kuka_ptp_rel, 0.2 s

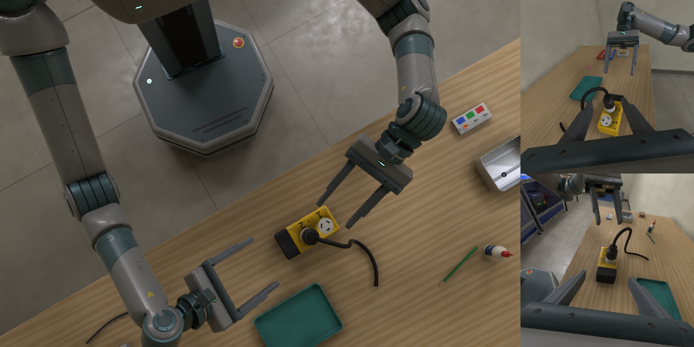R joints 54 14 -21 68 -100 98 -65, 717 -59 934, -8 78 -62, 99 11 0, 100. L joints 42 37 -27 106 -102 70 -23, 679 140 978, 38 -74 -56, -89 -46 0, 66. Torso joints 687. Camera 635 -16 1841, -11 5 -99, 41 91 0

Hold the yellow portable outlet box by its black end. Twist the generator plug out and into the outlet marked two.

END
